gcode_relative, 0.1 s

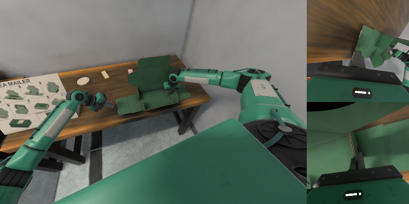R 618 -378 797, 18 6 -98, -17 -98 -9, 3. L 620 47 862, 6 -63 -78, 9 -77 63, 0. Base. Head -24 52. Camera 122 -30 1445, 56 -25 -79, -41 -91 0

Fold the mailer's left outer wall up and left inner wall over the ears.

T1 G91 G1 X-0.2 Y-0.2 Z0.4 A0.2 B0.2 C-0.4 S0.0
T2 G91 G1 X0.0 Y-2.5 Z-12.5 A-0.6 B0.3 C0.3 S0.3
